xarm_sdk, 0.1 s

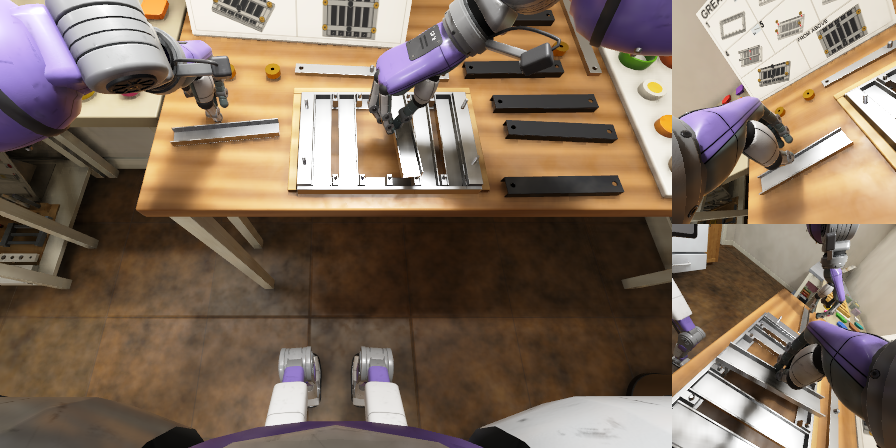R 448 -89 53, -3 3 -100, -8 100 3, 0, tips 15 41 123, 24 52 125, 6 52 125, -10 43 56. L 479 188 51, 0 0 -100, -99 -10 0, 12, tips 15 -33 125, 24 -60 125, 6 -61 125, -10 -40 66. Base. Head 0 69. Camera 132 0 434, 36 0 -93, 0 -100 0
right.set_servo_cartesian([447.9, -89.4, 53.3, 178.0, -1.4, -175.6])
right.set_gripper_position(0)
right.move_thumb(14.6, 41.5, 123.5)
right.move_index(23.6, 51.7, 125.4)
right.move_middle(5.9, 52.1, 125.0)
right.move_ring(-10.2, 43.3, 55.7)
left.set_servo_cartesian([479.2, 188.5, 51.0, -180.0, 0.0, -84.0])
left.set_gripper_position(108)
left.move_thumb(14.6, -33.4, 124.6)
left.move_index(24.0, -60.2, 125.5)
left.move_middle(6.5, -60.9, 124.9)
left.move_ring(-9.8, -40.4, 65.6)
base.move(0.0, 0.0, 0.0)
head.move(-0.1, 68.8)

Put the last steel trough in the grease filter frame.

right.set_servo_cartesian([447.8, -89.6, 53.4, 178.0, -1.4, -176.6])
right.move_thumb(19.8, 77.5, 102.4)
right.move_index(18.2, 31.7, 114.5)
right.move_middle(4.4, 33.8, 113.0)
right.move_ring(-10.2, 43.3, 55.6)
left.set_servo_cartesian([479.2, 189.5, 46.0, -180.0, 0.0, -83.5])
left.move_thumb(14.8, -32.7, 124.8)
left.move_index(24.0, -60.0, 125.3)
left.move_middle(5.6, -61.6, 125.2)
left.move_ring(-9.8, -41.0, 64.9)
